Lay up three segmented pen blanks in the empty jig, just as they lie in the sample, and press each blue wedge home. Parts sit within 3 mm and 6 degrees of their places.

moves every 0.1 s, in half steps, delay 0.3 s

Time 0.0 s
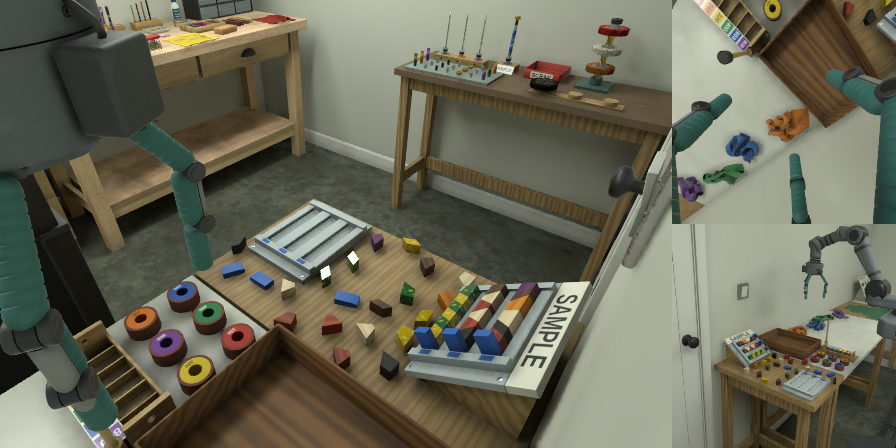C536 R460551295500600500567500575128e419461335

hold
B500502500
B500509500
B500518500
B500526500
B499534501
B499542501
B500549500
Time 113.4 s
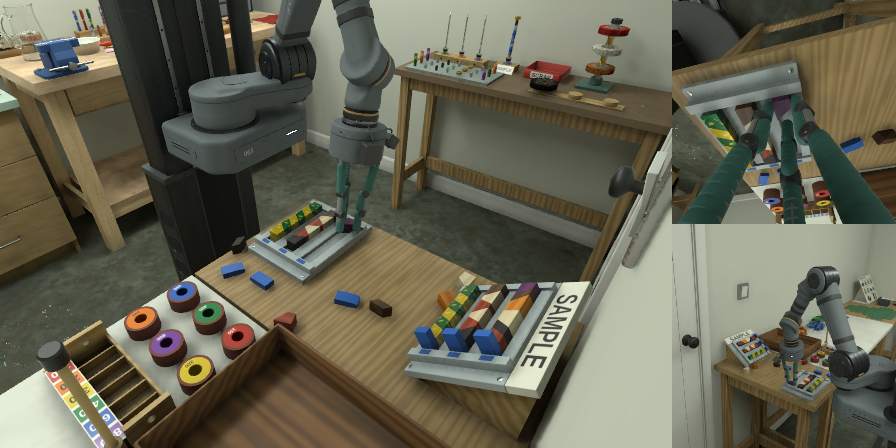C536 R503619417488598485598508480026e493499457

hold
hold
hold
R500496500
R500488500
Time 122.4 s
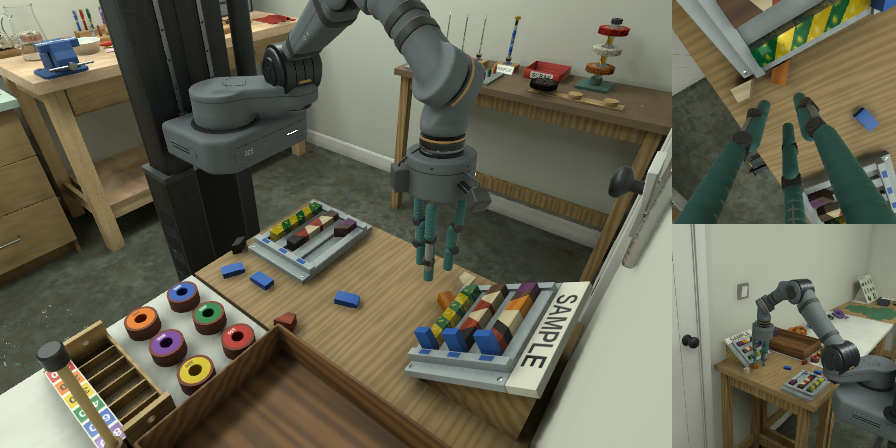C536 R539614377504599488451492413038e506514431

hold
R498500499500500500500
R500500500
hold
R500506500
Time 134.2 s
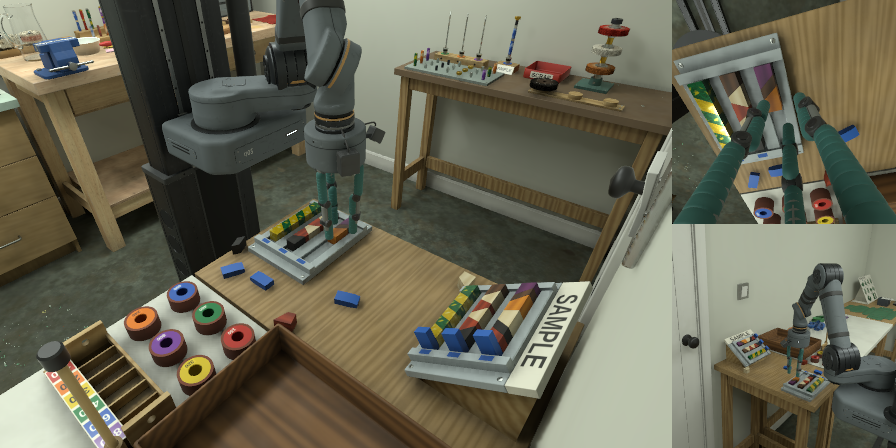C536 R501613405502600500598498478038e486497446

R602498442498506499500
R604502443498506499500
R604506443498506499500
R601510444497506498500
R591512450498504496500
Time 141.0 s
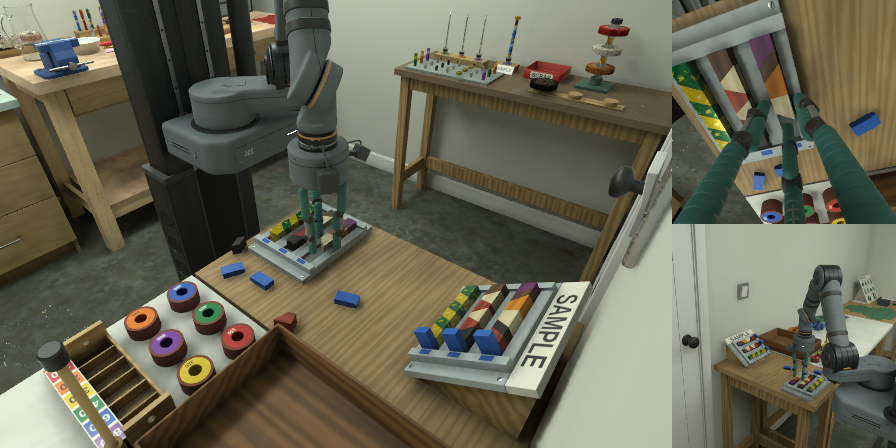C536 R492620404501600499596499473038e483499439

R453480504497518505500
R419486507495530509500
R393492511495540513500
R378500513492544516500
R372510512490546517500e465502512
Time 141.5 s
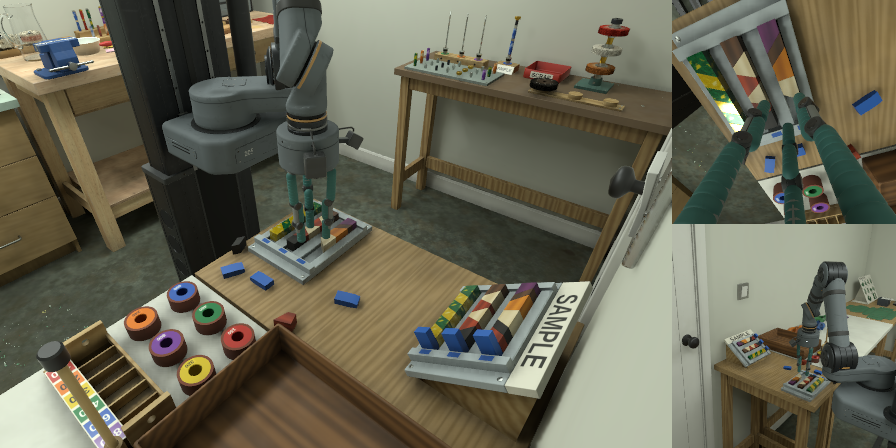C536 R485613404499600497594500465038e481496445

R383516512489544514500
R407518512491534511500
R439516505495522509500
R474508501
R496502500498502503500
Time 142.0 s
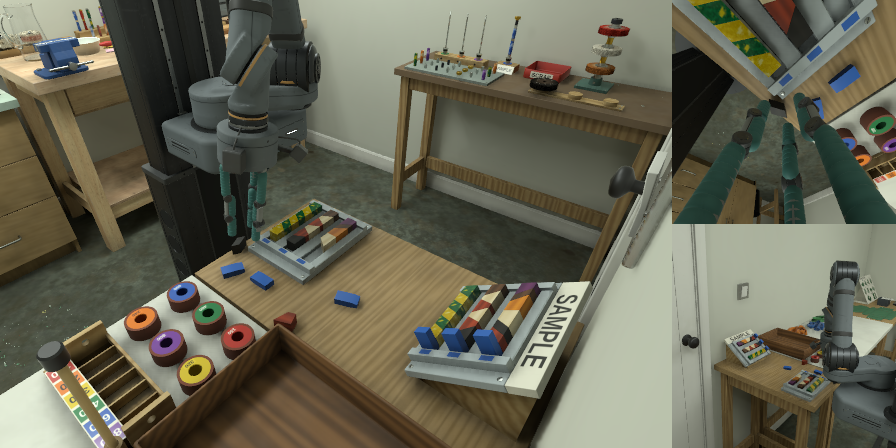C536 R454615407486599492572505431038e471494448

hold
R500500500
R498508499502500501500
R500522500501500503500
R501526498
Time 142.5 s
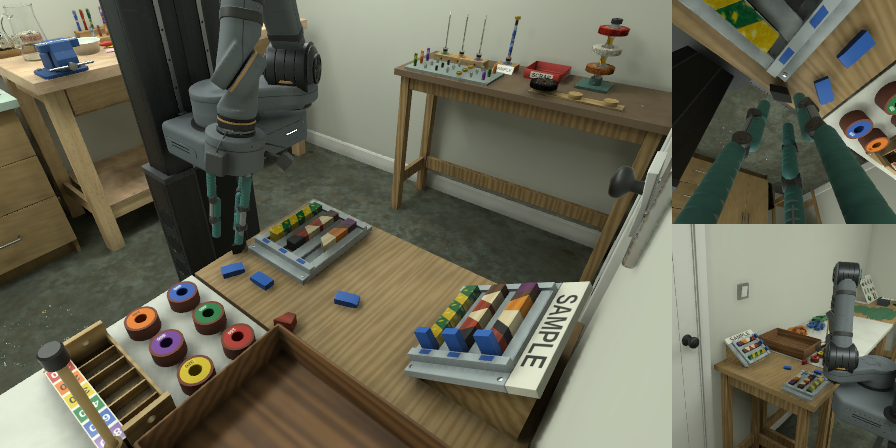C536 R448616408482598491567505426038e469495447

R500522500
R500516500
hold
hold
hold
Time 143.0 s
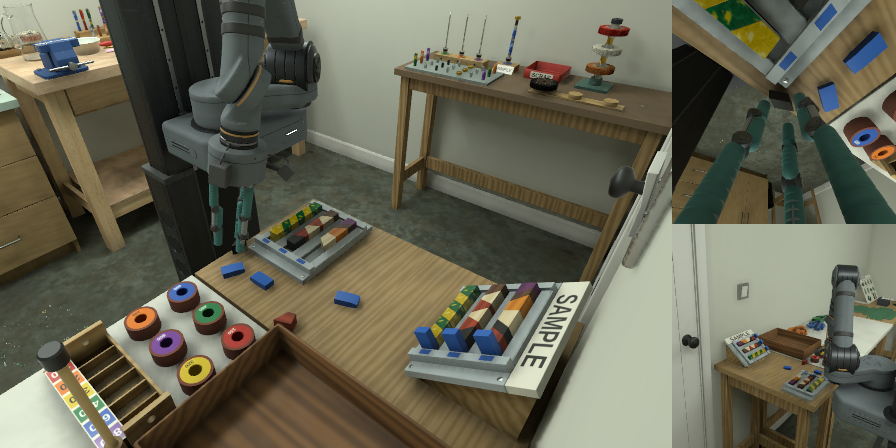C536 R448622408481598491567506426038e468498444

R500500500500500500486
hold
hold
hold
hold
hold
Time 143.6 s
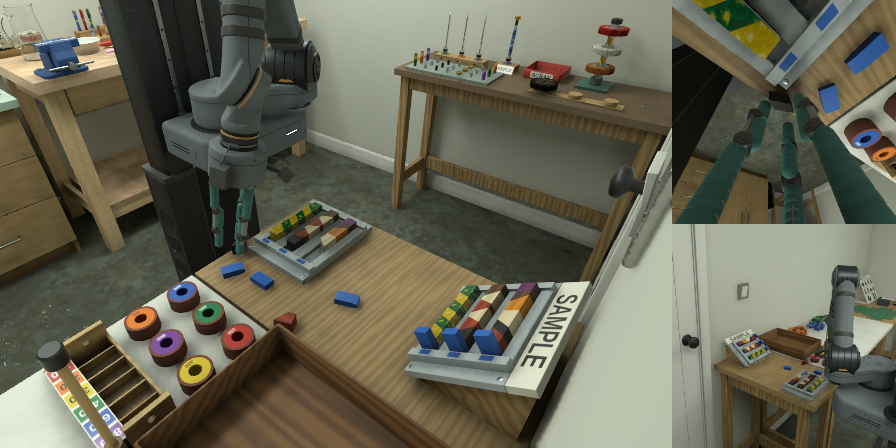C536 R448622408481598491567506426035e468499443

R500492500500500500495
R500480500
R499468502
R500458500
R514460497500496500500
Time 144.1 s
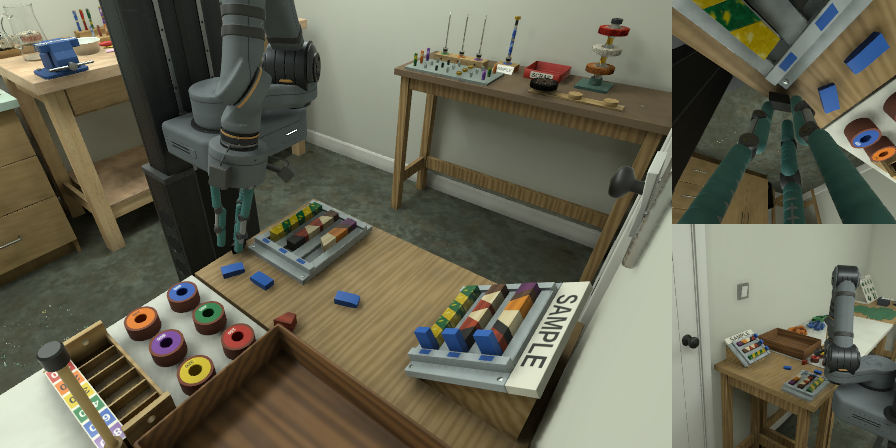C536 R448622407481598491567506426027e468498444

R537472492501486498500
R570480484503474499500
R599484478501464498500
R618492475501458498500
R620500474499458497500
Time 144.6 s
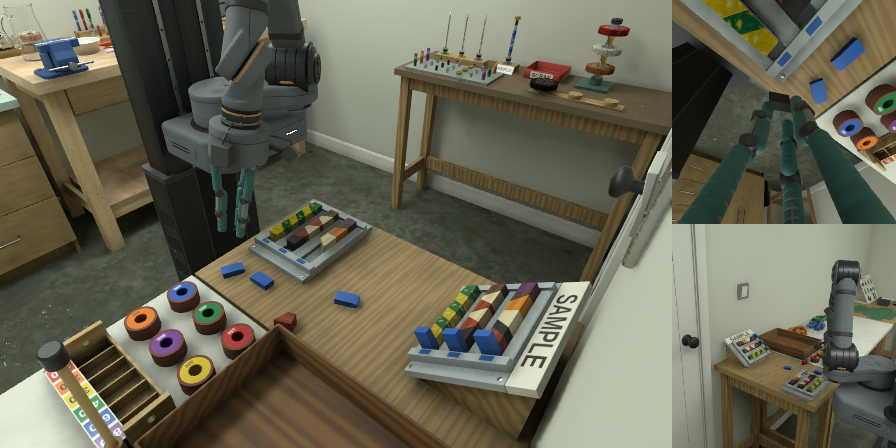C536 R452612407482598490570506429027e471494450

R608508476499462497500
R584514480498470499500
R552512487498480499500
R522506495
hold
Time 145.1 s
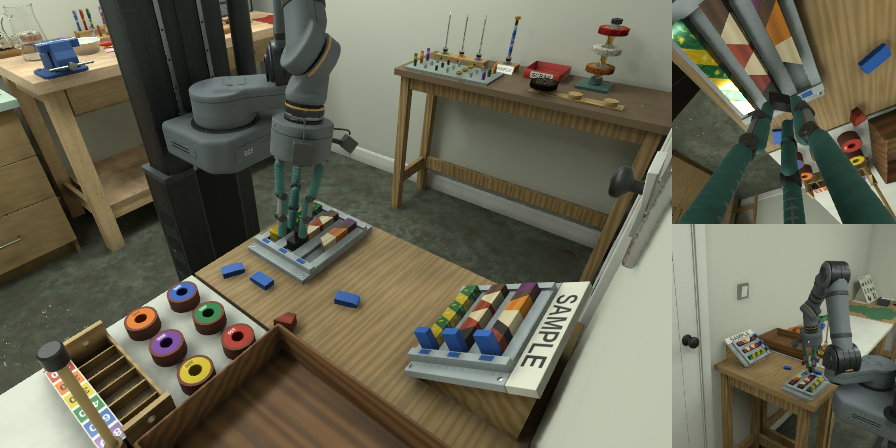C536 R478610401485598486590507456027e482495451

hold
hold
hold
R502518501
R502534501501502498500
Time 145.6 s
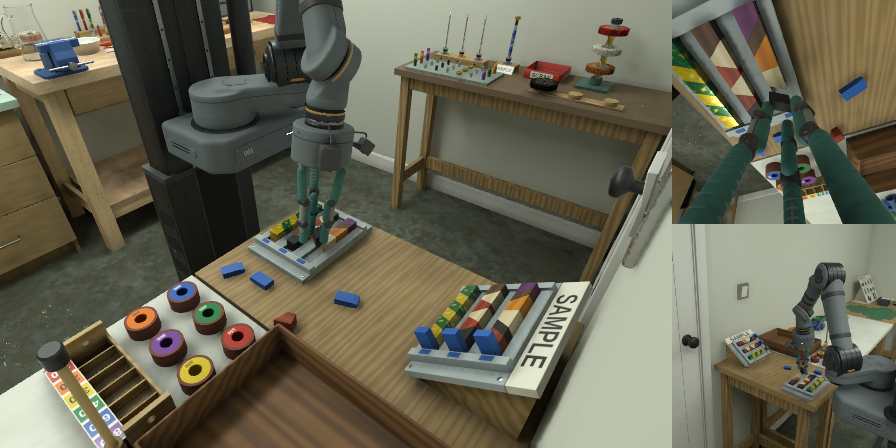C536 R488612399488598483594506467027e485496449

R500534500
R500524500
R502512504
R504504505
hold
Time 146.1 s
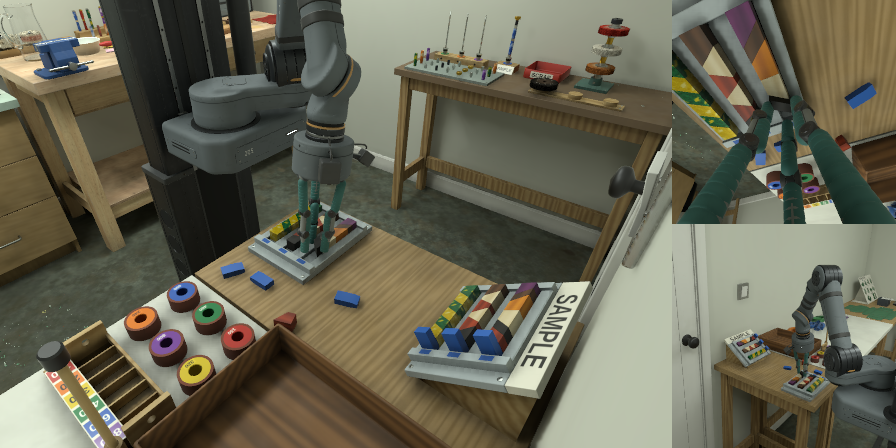C536 R488618399488598484594506466027e486499446

hold
R500500500500500500511
hold
hold
hold
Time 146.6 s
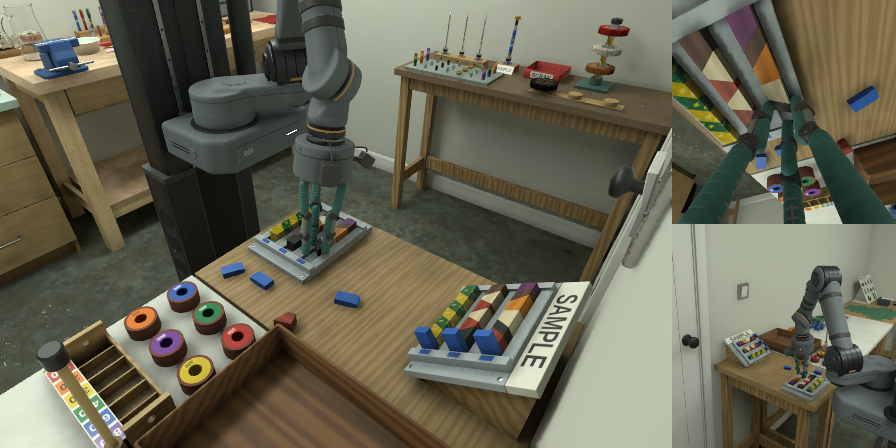C536 R488619400488598484594506466027e486499445

hold
R500492500
R500482500
R500476500
R499474497500498500500
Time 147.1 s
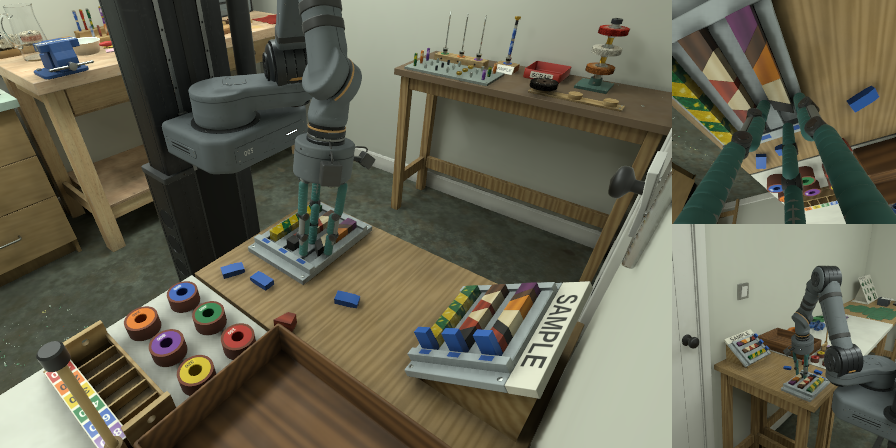C536 R488619400488598484594506466038e486499445

R497478486503482499500
R495486474507460500500
R492492455510438499500
R490496443510422499500
R488498439508412498500
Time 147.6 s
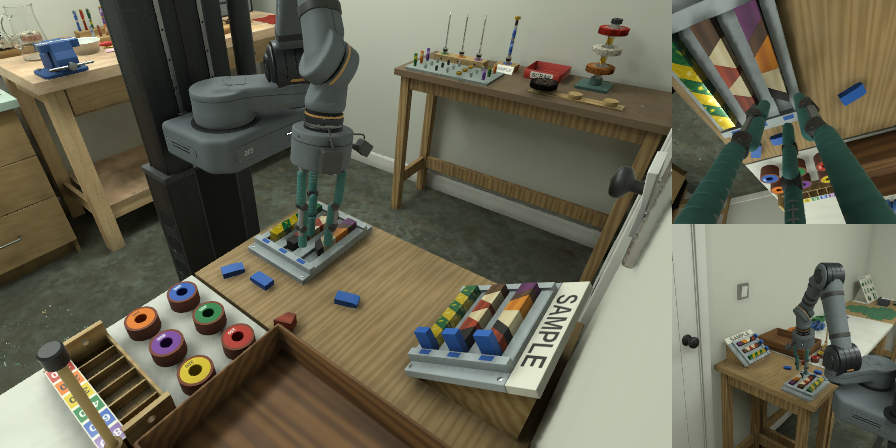C536 R488613398490598484597506476038e485496448

R488498439507406497500
R489500437505406496500e476512443
R489504437502408497500
R489506437498408496500
R489508437494406494500
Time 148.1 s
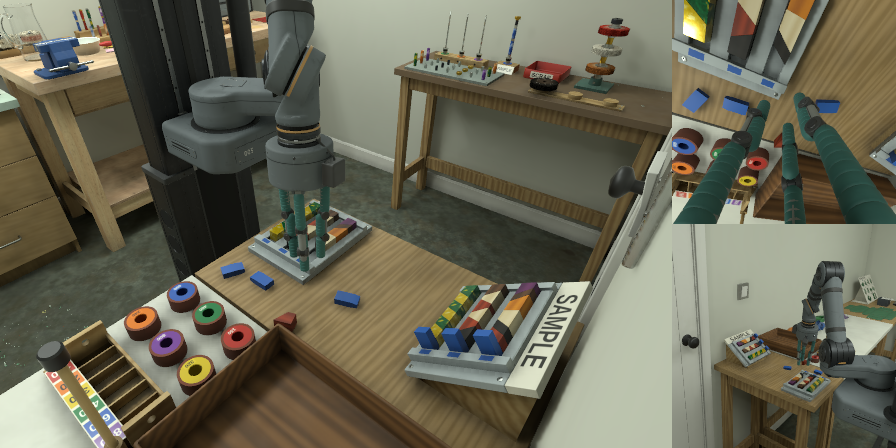C536 R485612382502599489586504551038e480496434

R489512437492408493500
R489514440492410493500
R492514451491426495500
R494514464491444495500
R497508482493470496500
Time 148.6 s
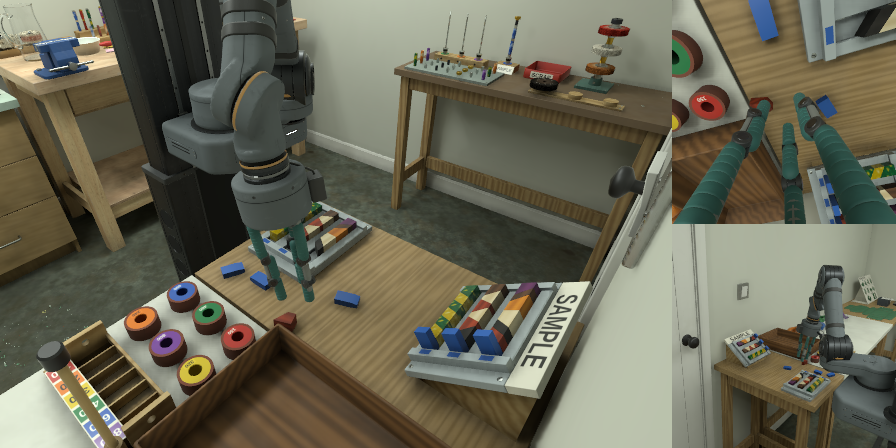C536 R482614365514599493517504598038e473502416

R499502495497490498500
hold
R500500500
R500502500
R500514500
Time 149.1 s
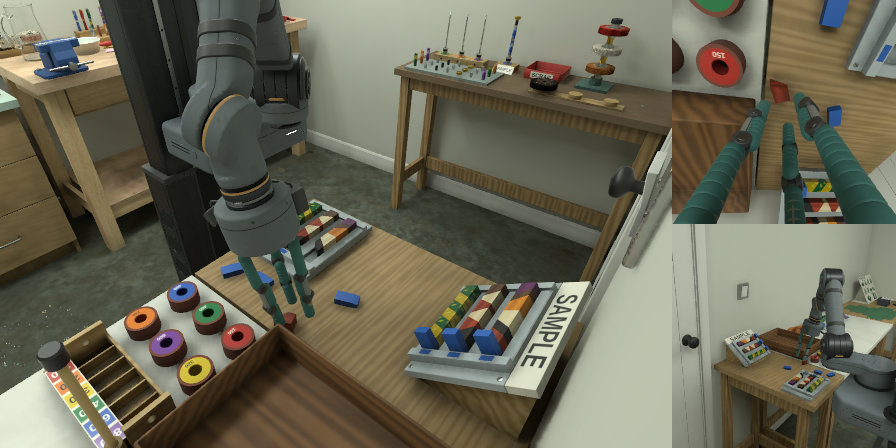C536 R481617358520598495483508598038e469506407

R500526500500498500500
R500528500
R498522499
hold
R500502500499500502500
hold
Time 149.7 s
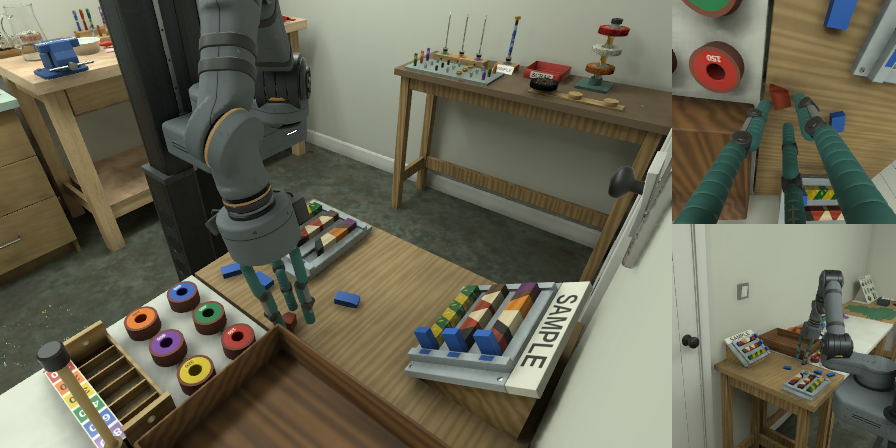C536 R481621358520598495482508598038e468508405

hold
R500500500500500500485
hold
hold
hold
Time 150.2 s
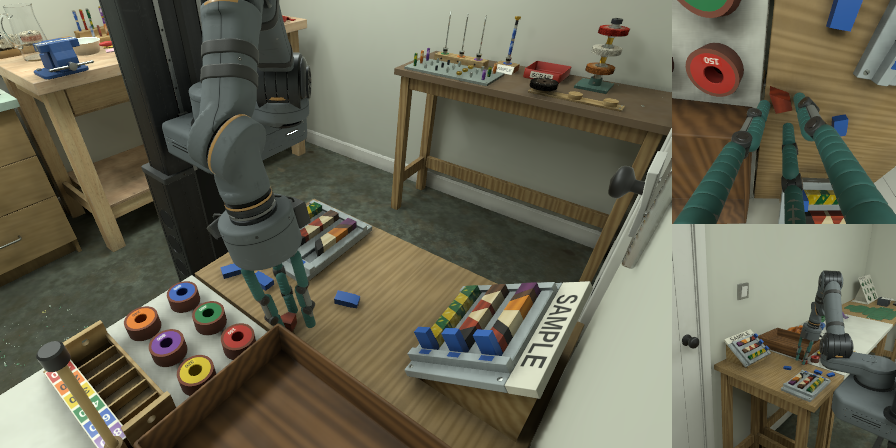C536 R481622358519598495482509598038e469508404

hold
hold
R500500500500500500496
R500488500
R500474500
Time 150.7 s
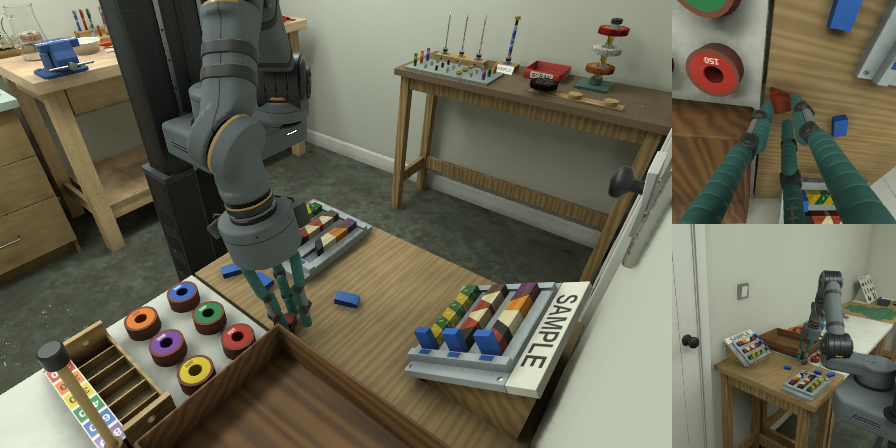C536 R481622358519598495482509598027e469508404

R500462500
R499456502500502500500
R500464512502516501500
R503478523505534503500
R505488538509556505500
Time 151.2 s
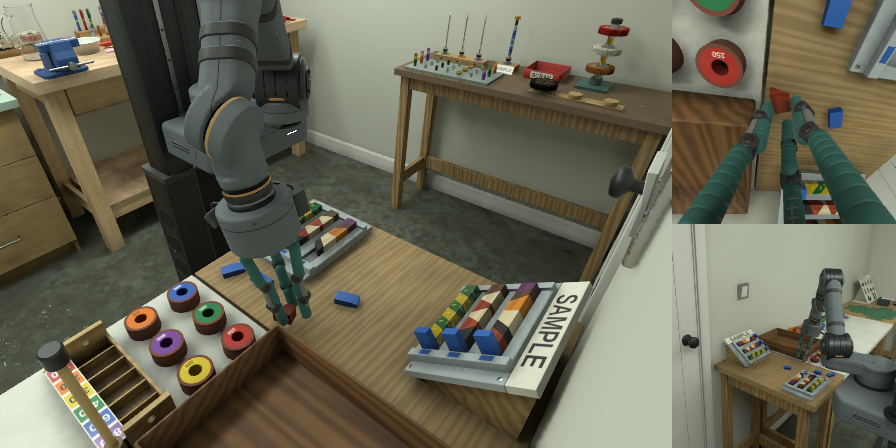C536 R481616358519598494482509598026e469506407

R505490550508576507500
R505490554507584509500
R505492557506586506500
R507496555504586505500
R505498554501586505500
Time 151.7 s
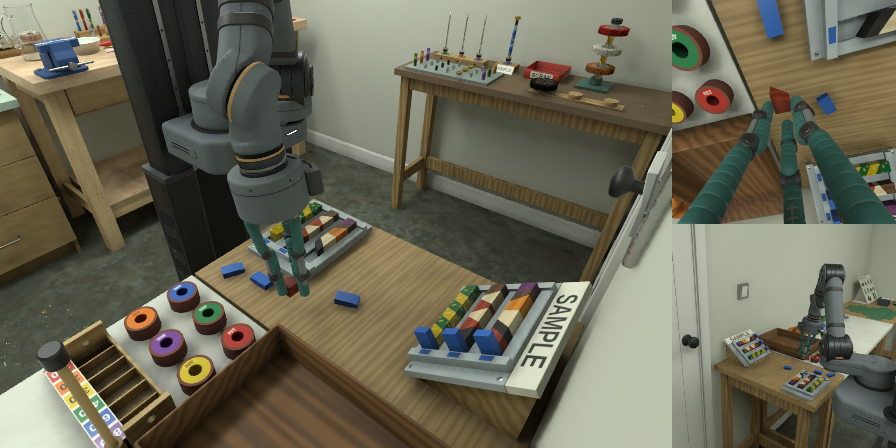C536 R482611367512599491530505595026e472500417

R507500555497586505500
R507502555495588504500
R507506555493586503500
R506508552492584502500
R505508543492570502500
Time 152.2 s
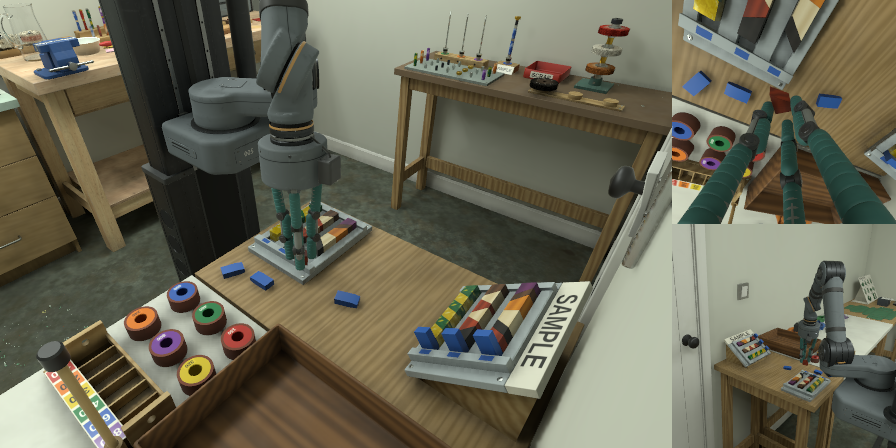C536 R483610383499599487590507543026e479496434

R504510533492552502500
R501508517496530500500
hold
hold
hold
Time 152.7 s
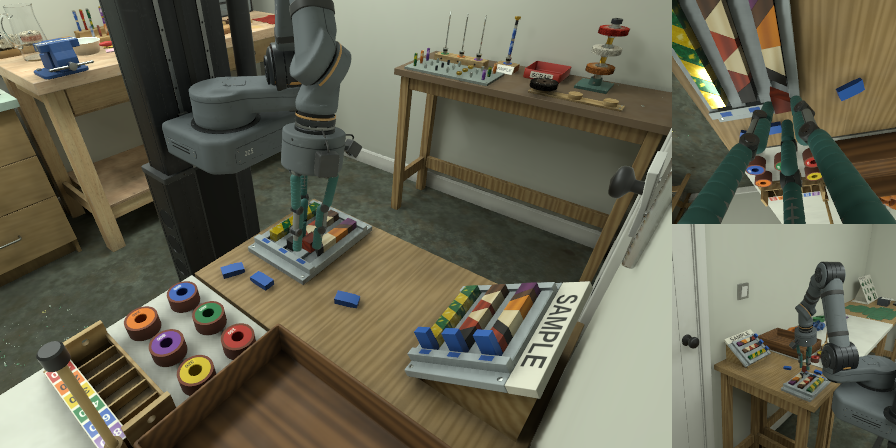C536 R485612395488598483598509482026e483496445

R502516501502498501500
R502532501e507520485
R502534501
R502524501
R502512504
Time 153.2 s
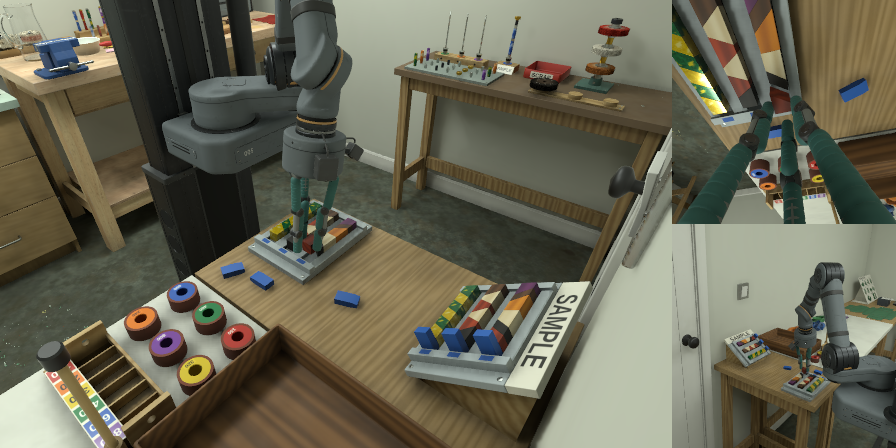C536 R485615395488598485598509481026e484497444

R502506504
hold
hold
hold
R500500500500500500510
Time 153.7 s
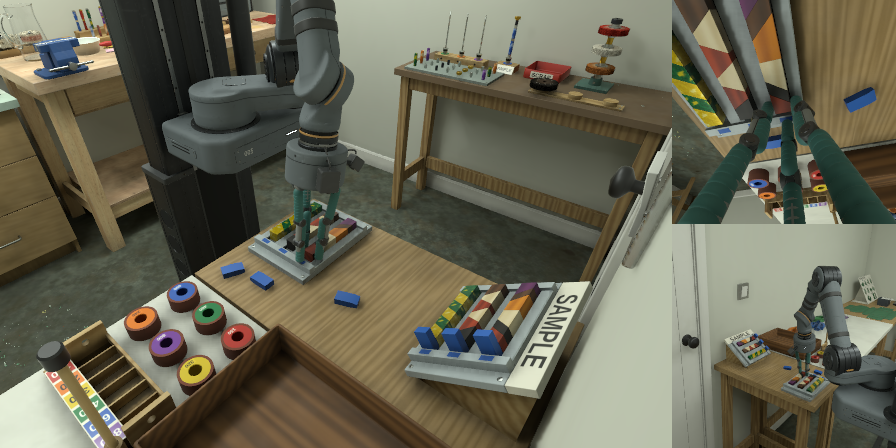C536 R485619395488598484598509481026e485500442

R500500500500500500507
hold
hold
R500496500
R500488500
R500480500
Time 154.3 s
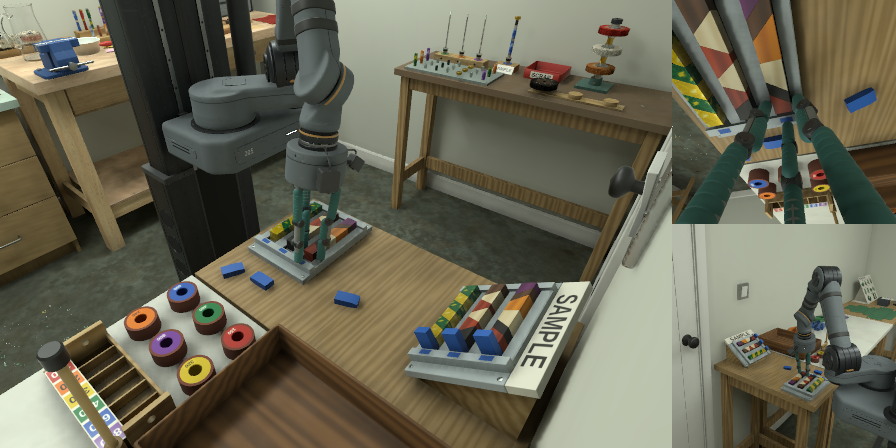C536 R485619396488598484598509481034e485500442

R500472500
R497474498502508501500
R492482493506522506500
R485492486510540511500
R478496482511558516500
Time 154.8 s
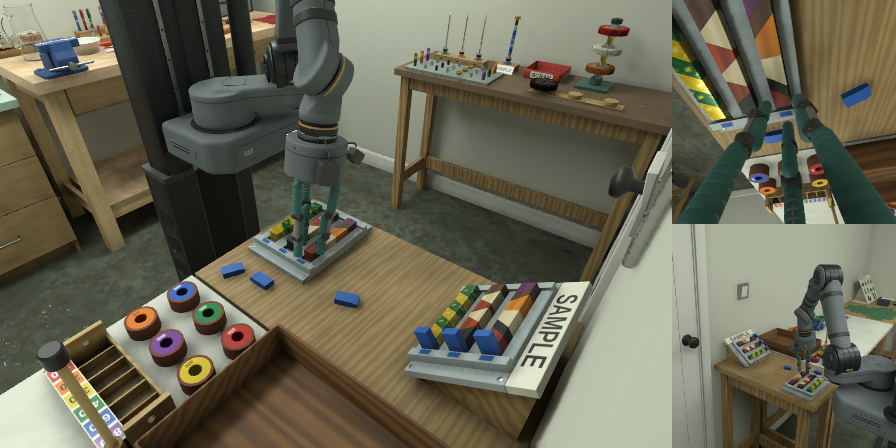C536 R485615396488598484598509481033e484498445

R475498480511566521500
R475500480509568524500
R473502479507568527500
R472506481504566533500
R472508481502564536500
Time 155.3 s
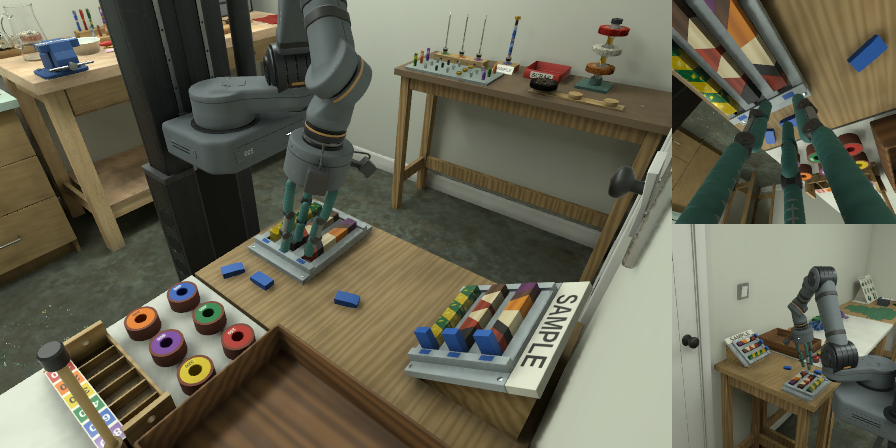C536 R481612392473596501580523445033e488502434

R474510482500562539500
R474514482499560541500
R474518482495558544500
R475518483493548543500
R481516489496536535500
